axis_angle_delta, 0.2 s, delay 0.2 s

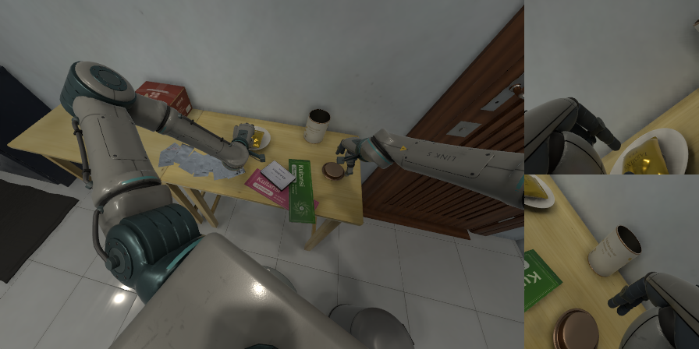R 592 32 848, 7 -9 -99, 80 60 0, 78, tips 15 1 122, 24 94 122, 6 94 123, -8 31 78, -18 32 70. L 535 400 796, 47 25 -85, -75 -39 -53, 9, tips 21 -25 122, 21 -69 123, 5 -29 74, -8 -26 67, -19 -29 66. Camera 107 40 1371, 44 31 -84, 58 -82 0

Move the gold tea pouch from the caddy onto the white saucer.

right position: 0.0 0.0 0.0; rotation: -0.45 -0.87 -0.20 0.1; thumb: 0.0 0.0 0.0; index: 0.0 0.0 0.1; middle: 0.0 0.0 0.0; ring: 0.0 -0.1 -0.1; little: 0.0 0.0 0.0
left position: -3.2 -1.6 7.8; rotation: -0.70 0.11 0.71 0.2; gripper: 0.9; thumb: 0.0 0.0 0.0; index: 0.0 0.0 0.0; middle: 0.0 0.0 0.0; ring: -0.1 0.0 0.2; little: 0.2 0.0 -0.1
